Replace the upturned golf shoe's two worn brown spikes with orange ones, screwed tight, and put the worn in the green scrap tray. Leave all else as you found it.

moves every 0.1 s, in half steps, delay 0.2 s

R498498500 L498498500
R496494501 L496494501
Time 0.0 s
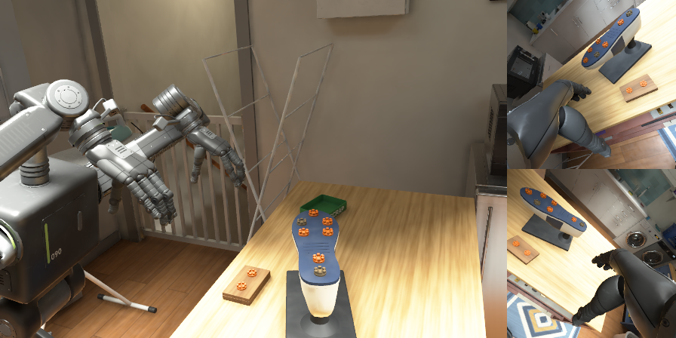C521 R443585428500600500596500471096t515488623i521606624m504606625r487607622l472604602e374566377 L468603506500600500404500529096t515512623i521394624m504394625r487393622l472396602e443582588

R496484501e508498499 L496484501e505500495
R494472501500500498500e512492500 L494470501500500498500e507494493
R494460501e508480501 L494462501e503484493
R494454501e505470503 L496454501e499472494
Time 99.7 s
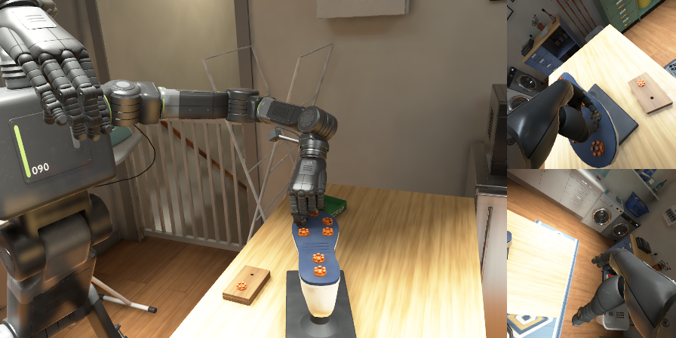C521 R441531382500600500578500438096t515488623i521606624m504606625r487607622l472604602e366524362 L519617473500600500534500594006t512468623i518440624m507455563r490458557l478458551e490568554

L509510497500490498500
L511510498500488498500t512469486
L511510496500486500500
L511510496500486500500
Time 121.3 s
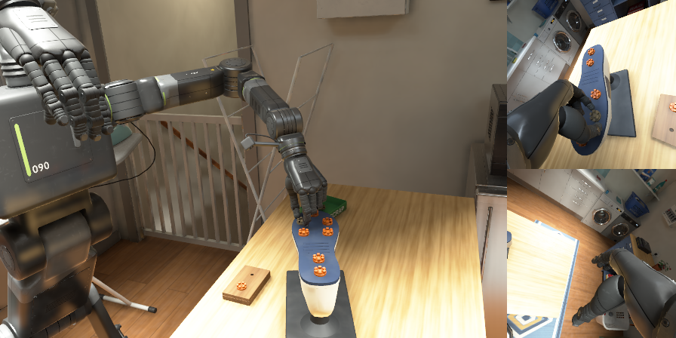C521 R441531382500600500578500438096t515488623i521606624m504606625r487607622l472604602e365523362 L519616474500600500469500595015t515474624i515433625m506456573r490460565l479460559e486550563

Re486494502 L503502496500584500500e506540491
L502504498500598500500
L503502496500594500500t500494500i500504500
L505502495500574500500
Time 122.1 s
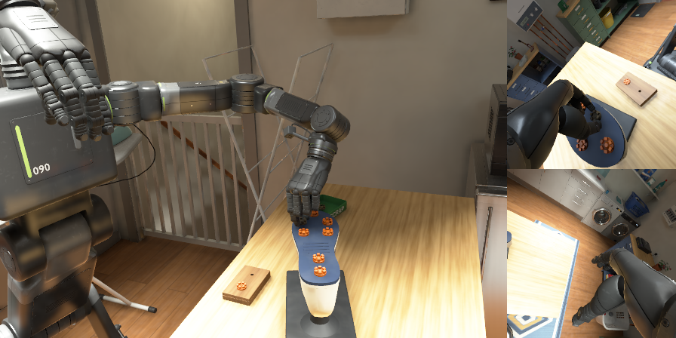C521 R441531382500600500578500438096t515488623i521606624m504606625r487607622l472604602e365523362 L519616473500600499564501577010t515470625i515435626m506456574r490460566l479461559e493559547

Lt501486496i502512497
L503502496502496500500m500500497r500500497l501499497
L503504496500484500500t500492498i501509498m500500497r500500497l501499497
L503504496500466500500t499495499i500505499m500500497
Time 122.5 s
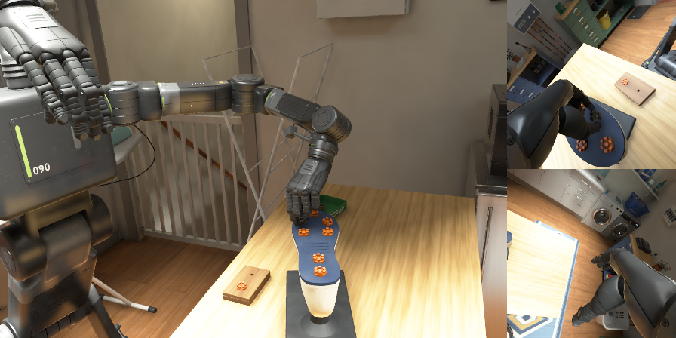C521 R441531382500600500578500438096t515488623i521606624m504606625r487607622l472604602e365523362 L519616474500600500565500576008t516469624i515436625m507456571r490460563l479461557e494559546

L504504499500438500500m500500497r500500497l500500498
L504504499500416500500i501504499m500500497r499499498l499499499
L502504498500410500500t502493498i501505498m500500497e459480591
L503504496500414500500t502492498i501507498r499499499l500499499
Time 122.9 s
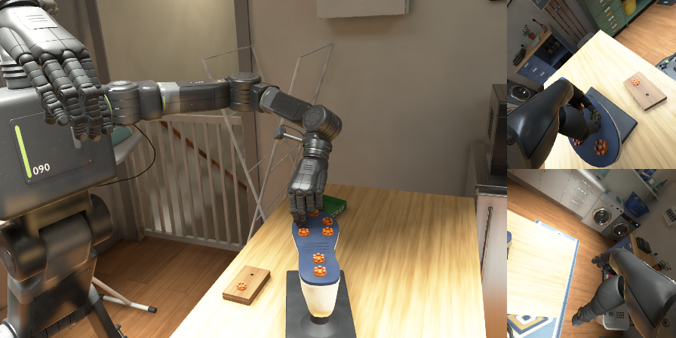C521 R441531382500600500578500438096t515488623i521606624m504606625r487607622l472604602e365523362 L519616474500600500538500593008t514469624i515436625m507456568r491460560l479460554e492558552

L505504497500420500500t502492498i501509498m500499498r500499498l500499498
L505504497500422500500t502491497i501510497m500499498
L503504496500424500500r500499498
L503504496500422500500t502491498i501508498m500500499
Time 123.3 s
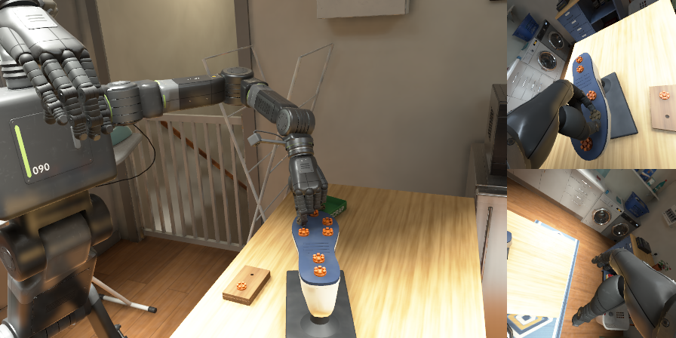C521 R441531382500600500578500438096t515488623i521606624m504606625r487607622l472604602e365523362 L519616474500600501480499598007t515468624i516436625m507455565r490458558l478459552e487556562

L502504498500420500500t502490498i501509498m500500499r500499499
L504504499500416500500t502489497i501510497
L505504497500408500500t503488497i502511497
L505504497502396500500
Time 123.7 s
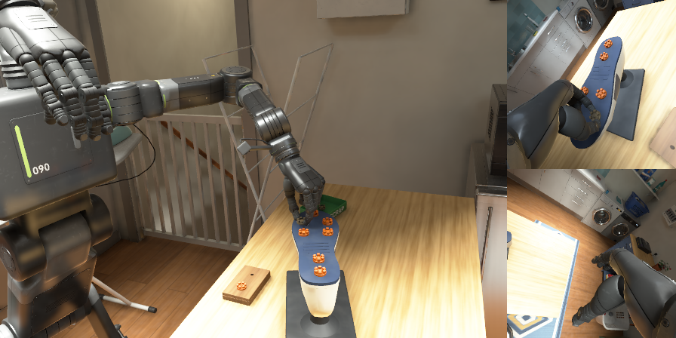C521 R441531382500600500578500438096t515488623i521606624m504606625r487607622l472604602e365523362 L519616474500600500432500573007t514468624i515436625m507455563r490458556l478458551e486555564

L505504497502386500500e528500438
L505504497502382500500
L505504497502384498500e528498413
L505504497502382500500
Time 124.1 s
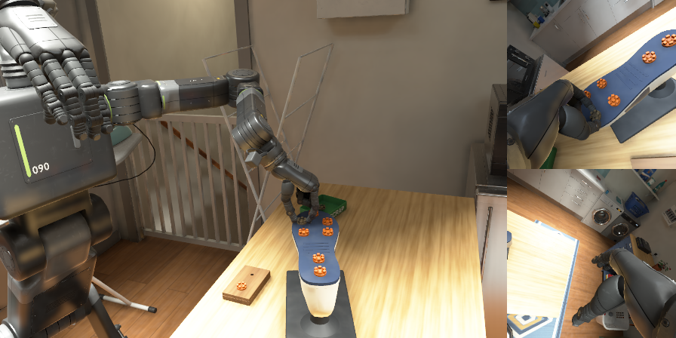C521 R441530382500600500578500438096t515488623i521606624m504606625r487607622l472604602e365523362 L519616474499600499400499509007t515468624i516437625m507455563r490457556l478458551e491556554

L505504497502380500500e518494416
L503504496502382502500e511474419
Re484488499 L502504498504392503500t502492498i500506498e505454430
Re482488499 L505504497504416503500t501499500i500501500e501460456
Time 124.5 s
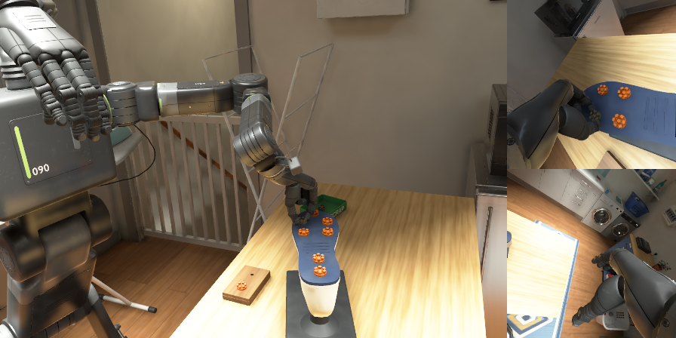C521 R441531382500600500578500438096t515488623i521606624m504606625r487607622l472604602e365523362 L519616473501600499425499434007t514469624i516438625m507455563r490457556l478458551e496557534

L504504499502452500500t500501500i500499500
L502502498502492500500t501501500i501498500
L502502498500532502500t501502500i500498500
L504502499500568502500t501502500i500497500
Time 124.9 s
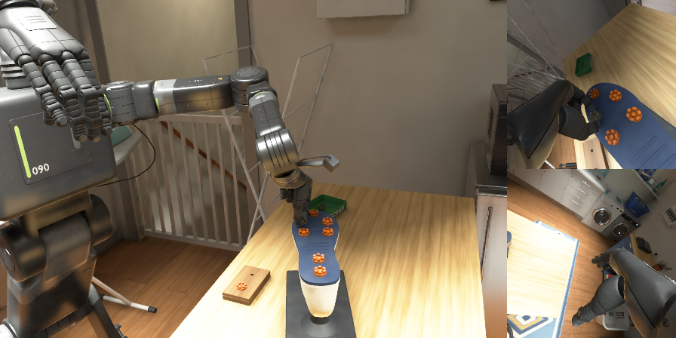C521 R441531382500600500578500438096t515488623i521606624m504606625r487607622l472604602e365523362 L519616473501600500465500406010t513471625i516436625m507455563r490457556l478458551e497552521

L502502498500594502500t500503500e495478584
L503502496500606500500i500501500
L501502496500612500500i500501500e483480609
L501502496500616500500t500501500i499500500m500501504r500501502l500501501
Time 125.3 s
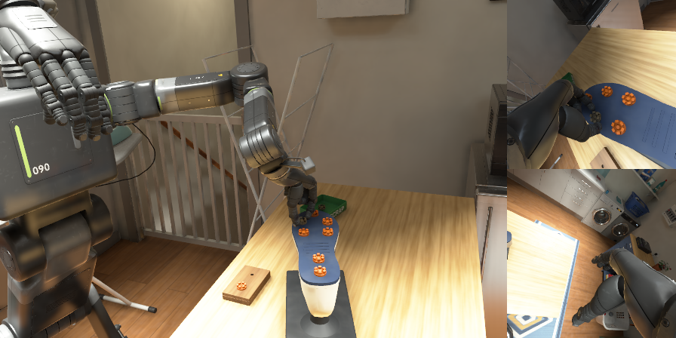C521 R441531382500600500578500438096t515488623i521606624m504606625r487607622l472604602e365523362 L519616474500600500424500435014t514474625i516433625m507455563r490457556l478458551e497550528

L501502496500618500500t501501500i499498500m500501506r500502506l501503503
L502504498500616500500m500500506l501502505
L502502498500612500500m499499504e454508612
L503502496498602500500m499499503r500500502l500500502
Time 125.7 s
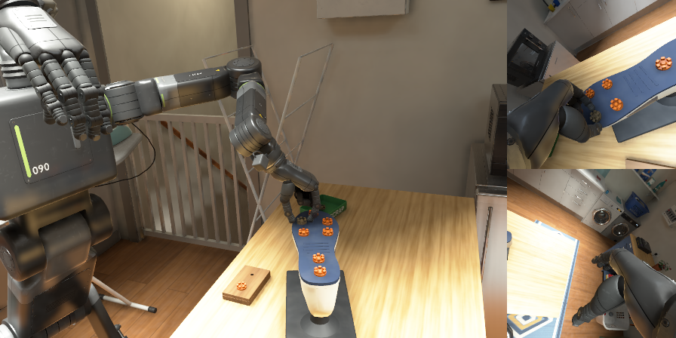C521 R441531382500600500578500438096t515488623i521606624m504606625r487607622l472604602e365523362 L519616473500600501401500510015t514475625i515433625m507456568r490459560l478461554e493548547

L505502497498590502500r500500502l500500502
L505504497500582502500m500500502r500500502
L505502497498576502500t500499500m500500502r500500502l500500502
L505502497498574500500r500500502
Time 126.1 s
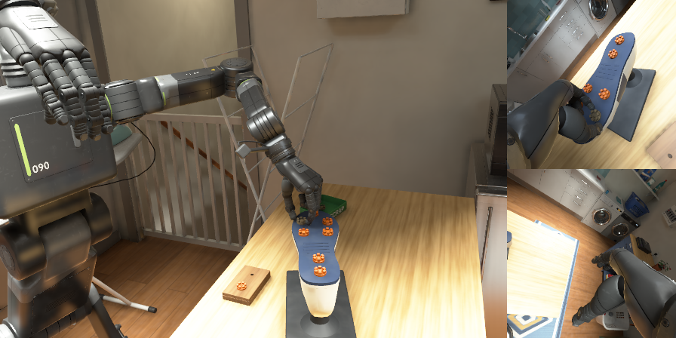C521 R441531382500600500578500438096t515488623i521606624m504606625r487607622l472604602e365522362 L519616474500600501430499572016t515475625i515432625m506455571r490459563l478461557e487550562

L504502499498570500500l501500502
L505502497500570500500m500501501
L505502497500572500500e499518504
Re488494502 L505502497500578500500m500501501e503532494
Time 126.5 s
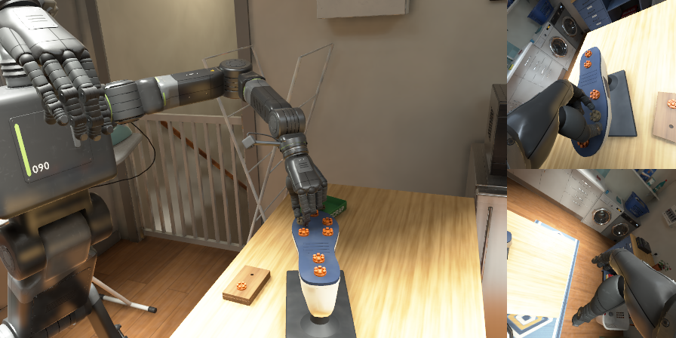C521 R441531382500600500578500438096t515488623i521606624m504606625r487607622l472604602e365522362 L519616474500600500475500597015t515474625i515432625m506455573r490459566l479461559e486551563

L505502497500594500500m500500501
L505502497500602500500t500496500i500502500
L503504494500586500500t500494500i500504500
L503504496500560500500t500494499
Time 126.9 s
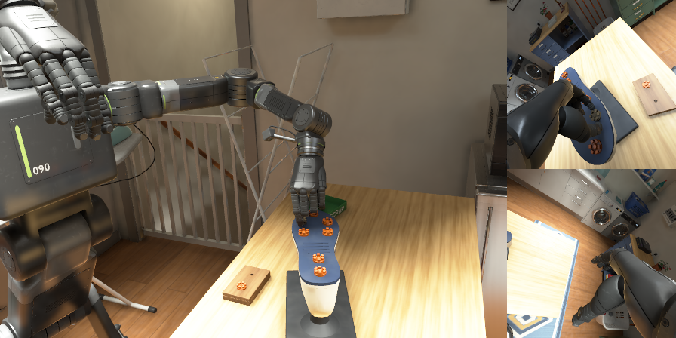C521 R441530383500600500578500438096t515488623i521606624m504606625r487607622l472604602e365523362 L519615474500600500533500594014t515474625i515432625m506457574r490459566l479461560e490556557

L503502496500532500500t500494499i500504500
Lt500498499i500501500
Lt500494498i501506498m500500499r500500499l500500499
Lt500488497i501511497m500500497r500500497l500500497
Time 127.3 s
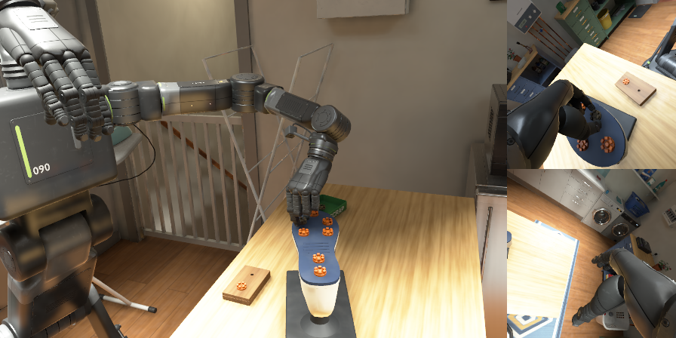C521 R441531382500600500578500438096t515488623i521606624m504606625r487607622l472604602e365523362 L519616474500600499565500576009t515470625i515435626m506456574r490459566l479461560e494558547

Lt501486496i502513496
L505504497502490500500t500491498i501508498m500500497r500500497l501500497
L503504496502474500500t500494499i501504499m500500497r500500497l501499497
L502504498500450500500m500500497
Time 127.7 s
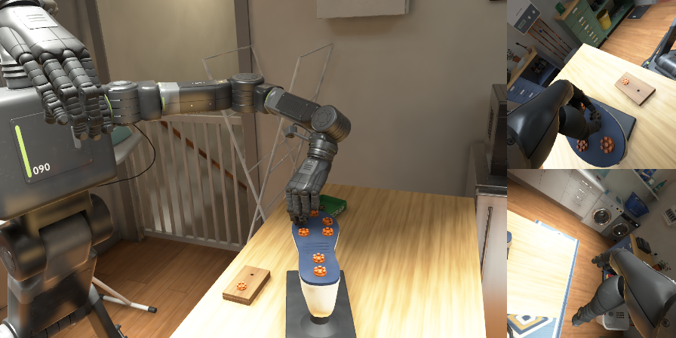C521 R441531382500600500578500438096t515488623i521606624m504606625r487607622l472604602e365523362 L519616474500600500565500576007t516469624i516436625m506456571r490459563l479461557e494558546

L502504498500424500500i500504499m500500497r500500497l500499498
L502504498500412500500m500500497r500499498
L503504496500412500500t502493498i500505499l500499499
L503504496500416500500t502492498i501508498m500499498r500499498l500499499
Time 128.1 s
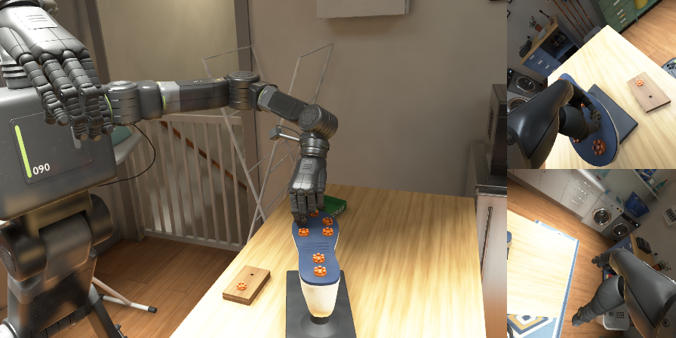C521 R441531382500600500578500438096t515488623i521606624m504606625r487607622l472604602e365523362 L519616474500600501529499596008t514468624i516436625m506456567r490459560l479460554e491558554

L503504496500420500500t502491497i501509497m500499498l500499498
L503504496500422500500t502489497i501510497m500499498r499499498
L503504496500424500500t503488496i502511497m500500498r499499498
L503504496500420500500l500500499
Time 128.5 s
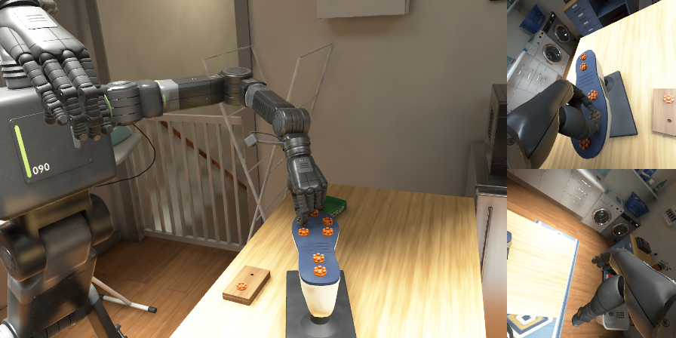C521 R441531382500600500578500438096t515488623i521606624m504606625r487607622l472604602e365523362 L519616474500600501472499596007t514468624i516436625m506455565r490458558l479459552e486556563

L505504497500416500500i501511497r500499499
L505504497500412500500
L505504497500400500500e514498474
L505504497500390500500
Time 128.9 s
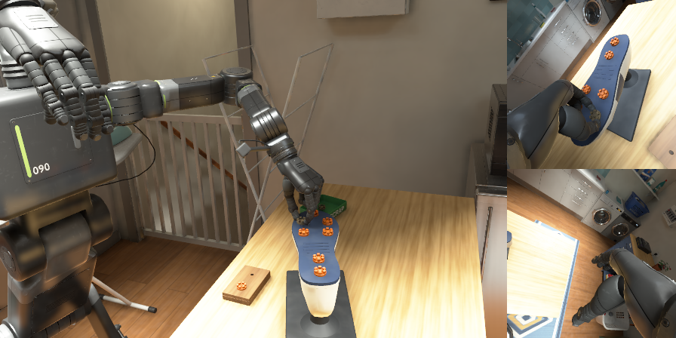C521 R441531383500600500578500438096t515488623i521606624m504606625r487607622l472604602e365523362 L519616474500600500425500566007t515468624i516436625m506455563r490457556l478458551e486556564

L505504497502384500500e532496430
L505504497502384500500
L504502499504384501500
L504504499504384501500e518502412
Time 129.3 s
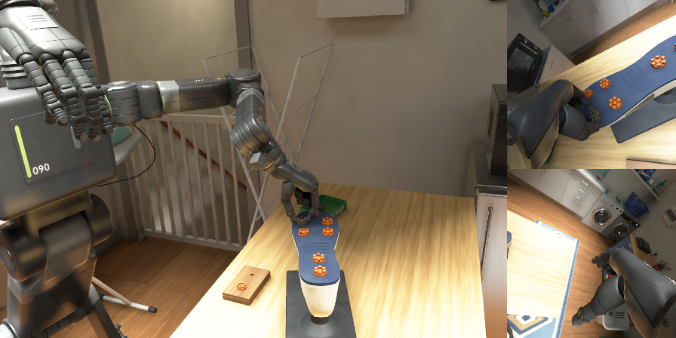C521 R441531382500600500578500438096t515488623i521606624m504606625r487607622l472604602e365523362 L519616473500600499400500497007t514469624i515437625m506455563r490457556l478459551e492556551

L503504496504382503500e514476413
Re484490499 L503504496504384503500e507450420
L502504498504384503500e501444431
L502504498502390502500e497444443
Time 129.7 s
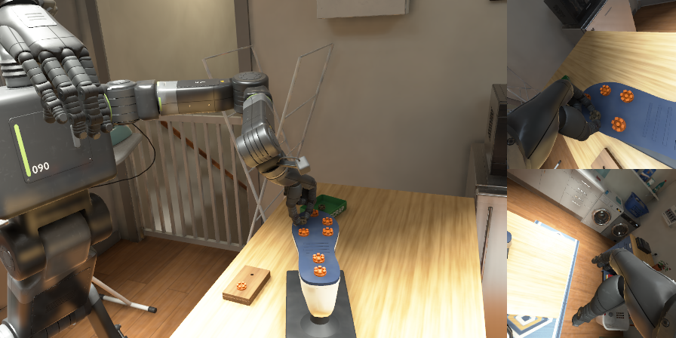C521 R441531382500600500578500438096t515488623i521606624m504606625r487607622l472604602e365522362 L519616473500600499434499425007t514468624i515437625m506455563r490457556l478459551e497556531

Re490496498 L502504498502412502500e494450463
L505502497502440500500e494462485
L504500499502470500500
L504496499
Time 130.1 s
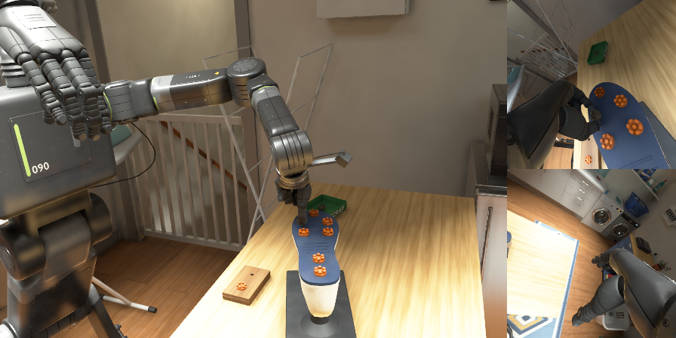C521 R441531382500600500578500438096t515488623i521606624m504606625r487607622l472604602e365522362 L519616473500600500496500400007t516468624i515437625m506455563r490457556l478459551e496546515

L504492499
L505490497
hold
hold
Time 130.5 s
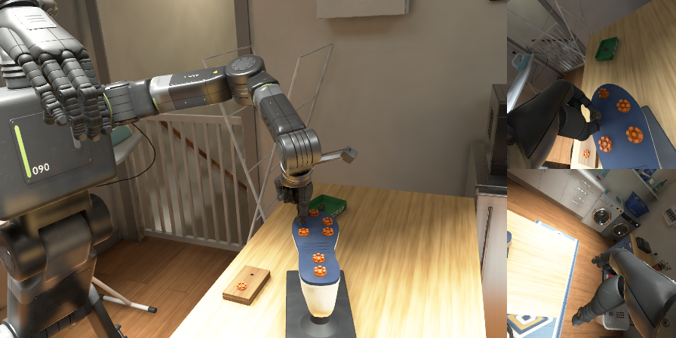C521 R441531382500600500578500438096t515488623i521606624m504606625r487607622l472604602e365523362 L519614474500600500504500400007t516468624i515437625m506455563r490457556l478459551e496545513

hold
L505484497e496464524
L506464503e493446529
L511458530500506500500e495448558
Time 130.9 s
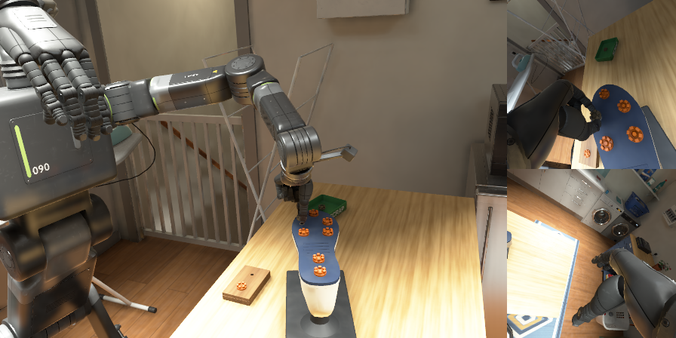C521 R441531382500600500578500438096t515488623i521606624m504606625r487607622l472604602e365523362 L519613474500600500504500400007t516468624i515437625m506455563r490457556l478459551e496544513

L522466562500514502500e498464591
L534478593500524502500e495474621
L541486610500532500500e486478638
L543494620500538500500e477496654
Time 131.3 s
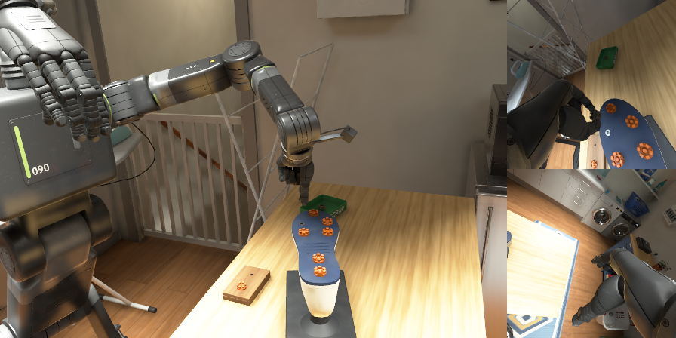C521 R441531382500600500578500438096t515488623i521606624m504606625r487607622l472604602e365523362 L521605482500600500497500400007t516468624i515437625m506455563r490457556l478459551e495537520

L541496620502542500500
L541498620502546500500t500488497
L542502618502548500500
L542508618500550500500e430564655
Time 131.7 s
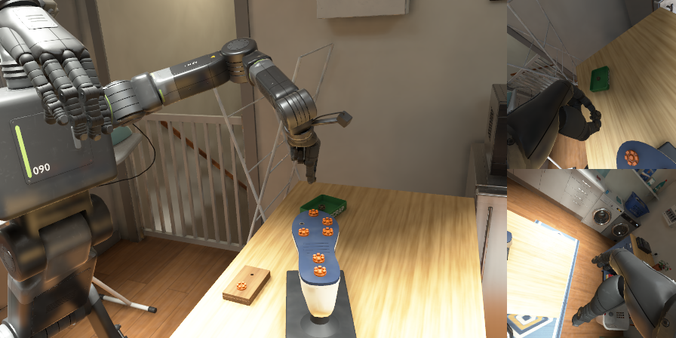C521 R441531383500600500578500438096t515488623i521606624m504606625r487607622l472604602e365523362 L529603507500600500470500405007t516468624i515437625m506455563r490457556l478459551e492536544

L542514618500552498500e415580652
L540524618500552498500e405588637
L540534616502552498500e398586619
L537552607502548498500e399580599
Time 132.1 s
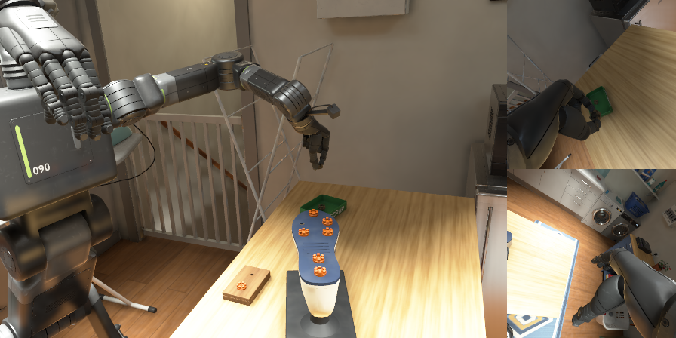C521 R441531382500600500578500438096t515488623i521606624m504606625r487607622l472604602e365523362 L537605532499600499438499421007t515468624i515437625m506455563r490457556l478459551e481546570

L535570597502546498500e404566580
L529594582500544498500e415554561
L524606563500542498500e436530544
L518608539500534498500e459510528
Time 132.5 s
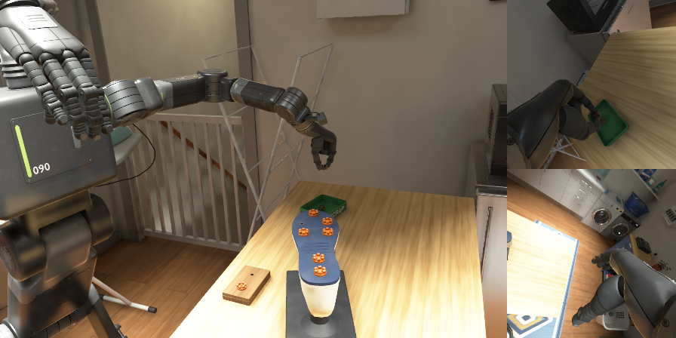C521 R441531382500600500578500438096t515488623i521606624m504606625r487607622l472604602e365523362 L544616554499600500415500447007t515468624i515437625m506455563r490457556l478459551e467558587

L510604524500528500500e481496515
L507584507500520500500e489492508
L504566501500512500500e491494509
L503538496e484498512
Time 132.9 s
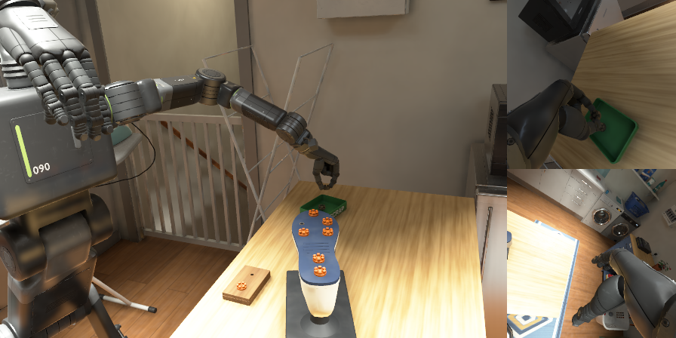C521 R441531382500600500578500438096t515488623i521606624m504606625r487607622l472604602e365523362 L546637562499600501405499468007t515468624i515437625m506455563r490457556l478459551e463559589

hold
hold
hold
L502504498500500500500
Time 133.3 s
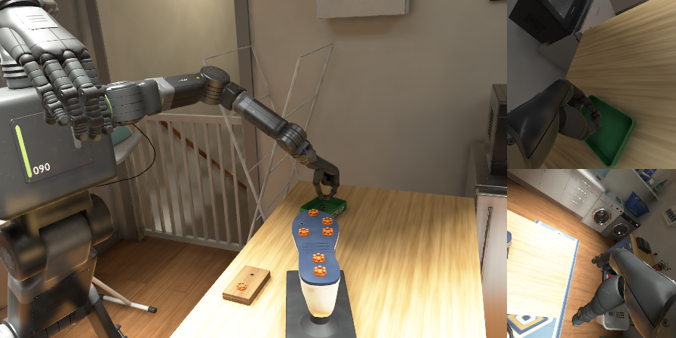C521 R441531382500600500578500438096t515488623i521606624m504606625r487607622l472604602e365523362 L546643562500600500404500472007t515468624i515437625m506455563r490457556l478459551e466558587

hold
hold
L503522496
L503540496
L500552498
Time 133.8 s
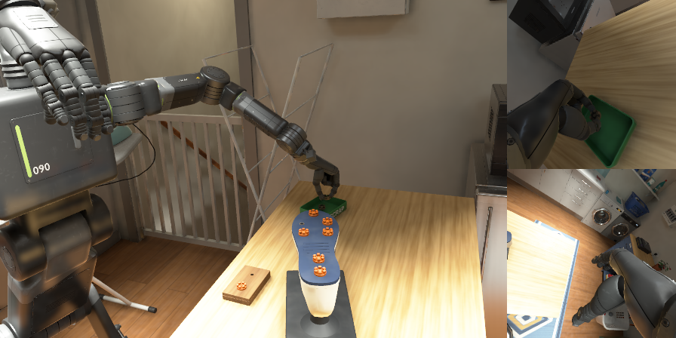C521 R441531382500600500578500438096t515488623i521606624m504606625r487607622l472604602e365523362 L546643562500600500404500472007t515468624i515437625m506455563r490457556l478459551e466558587

L500552498t501491498i501508498
L502542498t500497499i500503499
L502526498t500501500i500499500
L500514498t500501500i500499500
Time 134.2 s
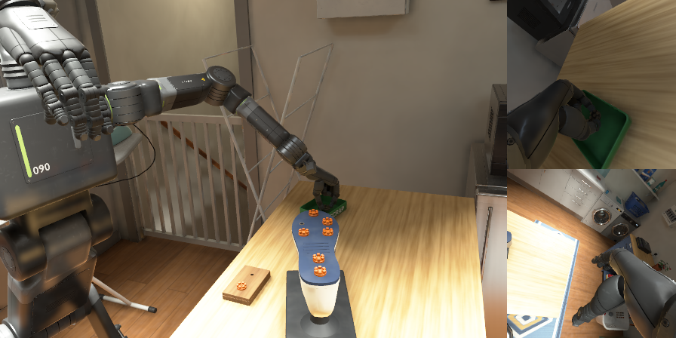C521 R441531382500600500578500438096t515488623i521606624m504606625r487607622l472604602e365523362 L546653562500600500404500472007t515468624i515437625m506455563r490457556l478459551e470558583

L500506498t500502500i500498500
Lt500502500i500498500
Lt500506500i500495500m500500502r500501501l500501501
Li500496500m500501506r500500503l501502503
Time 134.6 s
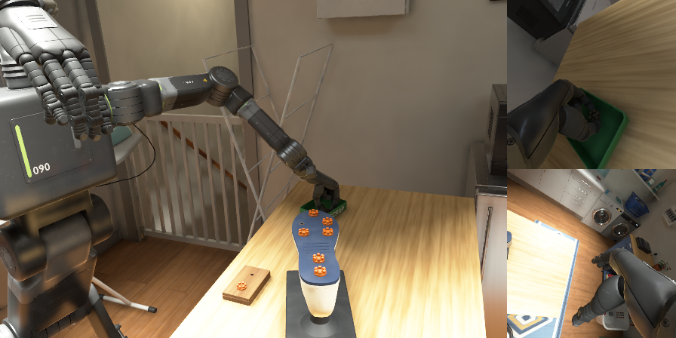C521 R441531382500600500578500438096t515488623i521606624m504606625r487607622l472604602e365523362 L546655562500600500404500472011t514470624i515434625m506455563r490457556l478459551e472558582

Lt501504500i500498500m500500506r500501504l501502505
Lm500500506r500503505l500501503
L502500500m500500505r500503504l500500502
Lm500501504r500502504l500500502
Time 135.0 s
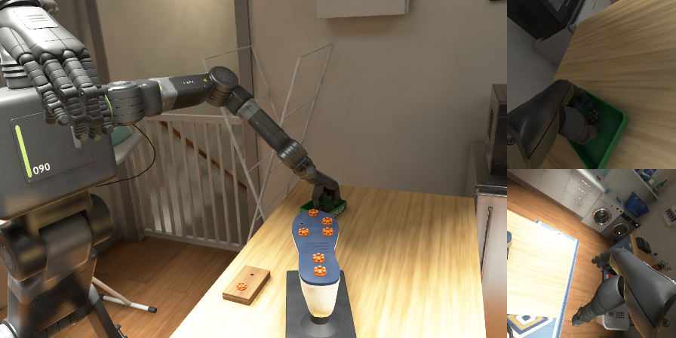C521 R441531382500600500578500438096t515488623i521606624m504606625r487607622l472604602e365523362 L546655562500600500404500472018t515476624i515430625m506456569r490458560l479461555e472558582

Lm500500502r500500502
Lm500500502r500500502l501500502
hold
Lr500499502l500500502
L502492498l500500502
L500472498
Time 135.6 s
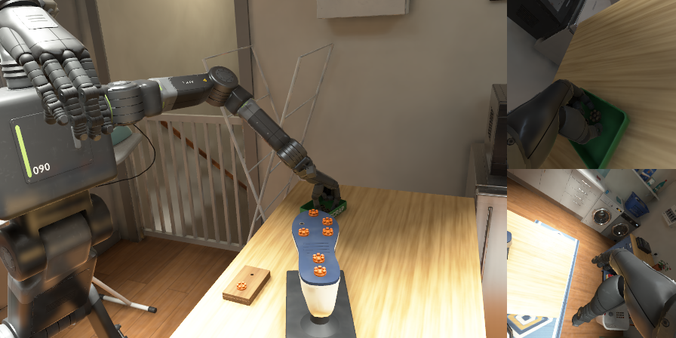C521 R441531382500600500578500438096t515488623i521606624m504606625r487607622l472604602e365523362 L546655562500600500404500472018t515476624i515430625m507457574r490461565l479461558e472558582

L496448489
L486434473500498500500
L468436446500496500500
L447454416500496500500
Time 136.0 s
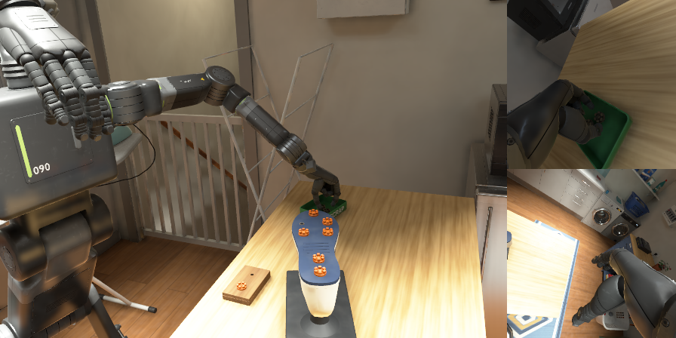C521 R441531382500600500578500438096t515488623i521606624m504606625r487607622l472604602e365523362 L546649562500600500404500472018t515476624i515430625m507457574r490460566l479461560e469558585

L432470394500494500500
L427482387500490500500
L426490383500490502500
L426496383500490502500
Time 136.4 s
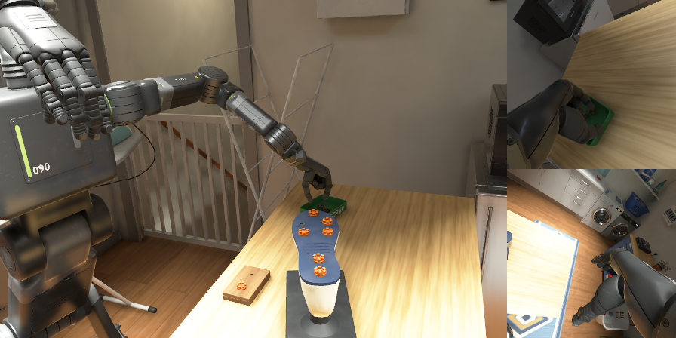C521 R441531382500600500578500438096t515488623i521606624m504606625r487607622l472604602e365523362 L536638547501600500405501468018t515476624i515430625m507457574r490460566l479461560e465557588

L425500385500488502500
L425502385500488502500
L424504382502488502500
L424506382502488502500e563500413
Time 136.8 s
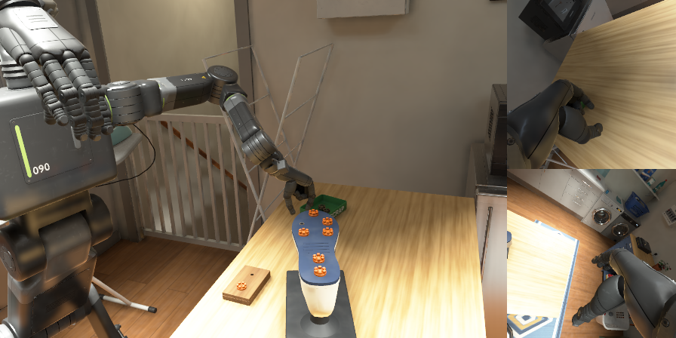C521 R441531382500600500578500438096t515488623i521606624m504606625r487607622l472604602e365523362 L521636524501600500408501461018t515476624i515430625m507457574r490460566l479461560e475557579

L423506384500488502500e560500394
L426504383500488500500e553510385
L425508385502488500500e544516375
L425508387502490502500e532514365
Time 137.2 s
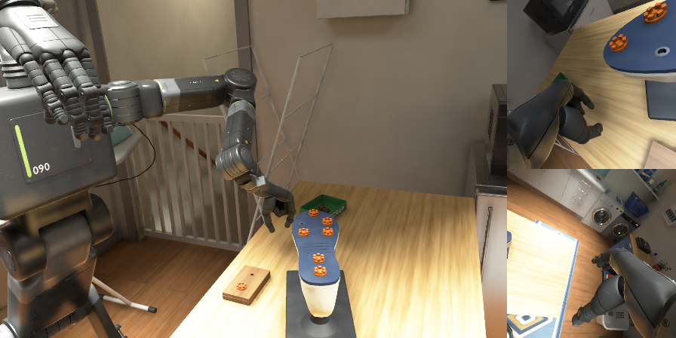C521 R441531382500600500578500438096t515488623i521606624m504606625r487607622l472604602e365523362 L505636500500600500412500453018t515476624i515430625m507457574r490460566l479461560e489558558

L428510391500492502500e517516367
L435512400500494500500e505524381
L448520419500494500500e497530406
L468532448500496502500e493528442
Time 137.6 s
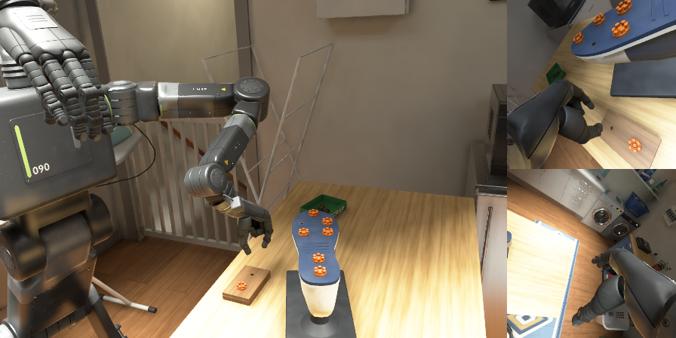C521 R441531382500600500578500438096t515488623i521606624m504606625r487607622l472604602e365523362 L490637478500600500415500447018t515476624i515430625m507457574r490460566l479461560e497561529

L484534473e494522473
L496522489e499506494
Le501498504
hold
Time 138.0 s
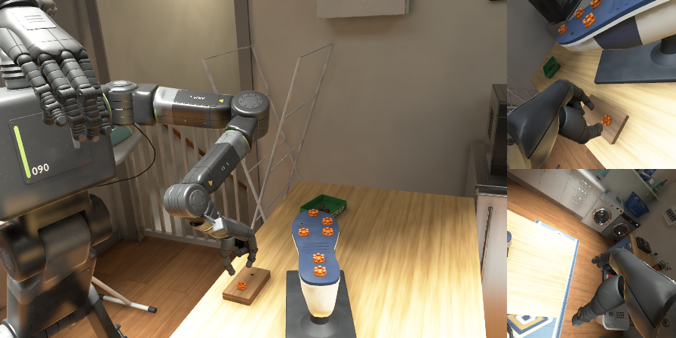C521 R441531382500600500578500438096t515488623i521606624m504606625r487607622l472604602e365523362 L482642466500600500417500444018t515476624i515430625m507457574r490460566l479461560e496567514

hold
L504518499
L504534499
L502544498
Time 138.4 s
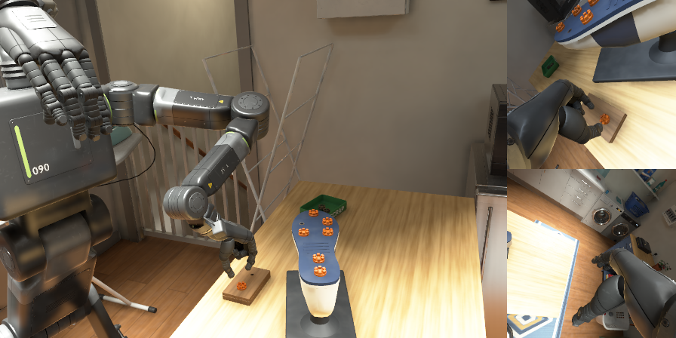C521 R441531382500600500578500438096t515488623i521606624m504606625r487607622l472604602e365523362 L482643466500600500417500444018t515476624i515430625m507457574r490460566l479461560e496567513

L503542496t500497500i500502500
L502532498
L502520498t500493499i500506499m500500498r500500498l500500499
L502512498t499500500i499500500m499500500r500500499l501500500
